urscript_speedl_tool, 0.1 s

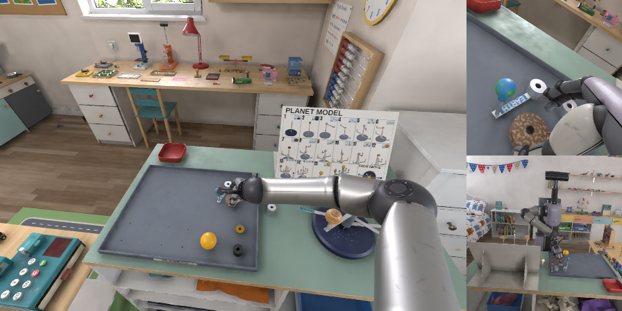R -6 584 454, -38 93 4, 12 0 99, 55, tips 12 5 105, 20 73 106, 5 73 105, -8 34 55. Base. Head -8 41. Camera 1438, 0 66 76, 100 0 0

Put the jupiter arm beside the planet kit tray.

speedl(in_tool([-0.046, -0.018, -0.222, 0.03, -0.04, -0.07]), a=5)
rq_move(80)
set_thumb([0.000, 0.000, 0.000])
set_index([0.000, 0.000, 0.000])
set_middle([0.000, 0.000, 0.000])
set_ring([0.000, 0.000, 0.000])
set_base([0.000, 0.000, 0.00])
set_head([0.00, 0.00])
